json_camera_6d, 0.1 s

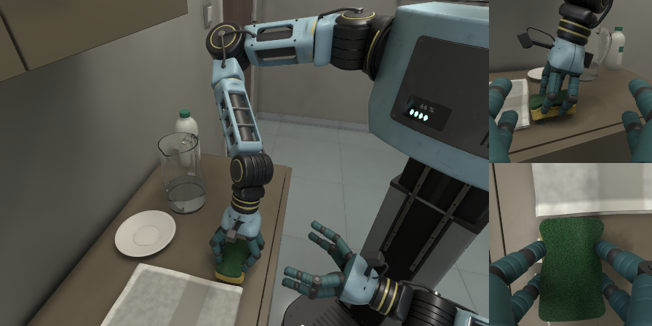R -22 216 621, -16 92 36, -95 -24 19, 43, tips 19 -29 132, 19 30 132, -19 32 132, -19 -31 132. L 118 180 540, -84 -34 43, 55 -50 67, 110, tips 19 63 131, 19 -63 131, -19 -63 131, -19 63 131. Camera 582, 1 -80 -60
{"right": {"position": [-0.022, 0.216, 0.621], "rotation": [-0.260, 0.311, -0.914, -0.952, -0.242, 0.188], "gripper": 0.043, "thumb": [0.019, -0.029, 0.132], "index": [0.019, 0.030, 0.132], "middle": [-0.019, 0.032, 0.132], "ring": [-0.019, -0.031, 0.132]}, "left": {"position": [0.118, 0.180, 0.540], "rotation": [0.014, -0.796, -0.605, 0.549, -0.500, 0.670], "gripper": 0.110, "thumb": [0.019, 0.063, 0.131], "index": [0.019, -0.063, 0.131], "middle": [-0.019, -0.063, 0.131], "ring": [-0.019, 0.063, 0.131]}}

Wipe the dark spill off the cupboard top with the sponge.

{"right": {"position": [-0.015, 0.229, 0.626], "rotation": [-0.212, 0.310, -0.927, -0.966, -0.212, 0.150], "gripper": 0.028, "thumb": [0.019, -0.025, 0.131], "index": [0.019, 0.025, 0.131], "middle": [-0.019, 0.025, 0.131], "ring": [-0.019, -0.025, 0.131]}, "left": {"position": [0.118, 0.180, 0.540], "rotation": [0.014, -0.796, -0.605, 0.549, -0.500, 0.670], "gripper": 0.110, "thumb": [0.019, 0.063, 0.131], "index": [0.019, -0.063, 0.131], "middle": [-0.019, -0.063, 0.131], "ring": [-0.019, 0.064, 0.131]}}
